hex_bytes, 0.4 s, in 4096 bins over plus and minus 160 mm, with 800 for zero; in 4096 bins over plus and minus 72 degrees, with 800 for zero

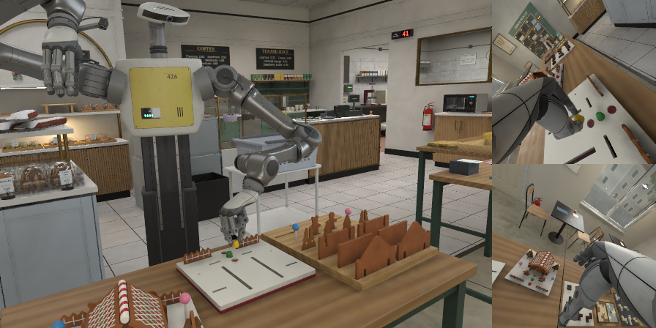R -388 -25 821, 0 100 0, 23 0 -97, 104, tips 9 -10 133, 25 112 135, 7 113 135, -11 113 131. L -48 412 989, 3 99 -13, 82 5 57, 5, tips 16 -35 134, 17 -63 135, 7 -49 70, -11 -45 62. Base. Camera 1298, -1 19 98, 100 4 0

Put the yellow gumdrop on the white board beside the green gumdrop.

8057FB7FD8008008000008008008008008008008008008008008008008297EF917800800800FFF800800800800800800800800800800800800800800800
